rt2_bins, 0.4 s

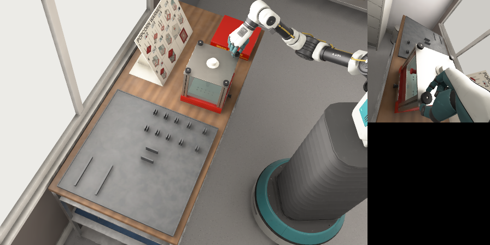R 519 -419 238, 0 0 -100, 79 61 0, 16, tips 15 25 124, 15 68 125, 6 43 74, -10 40 66, -22 39 60. Base. Camera 940 754 1583, -10 -51 -86, -100 5 8

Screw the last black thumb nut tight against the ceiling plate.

0 128 128 128 128 128 128 255 128 136 127 129 120 126 128 128 126 128 128 126 129 128 125 128 128 128
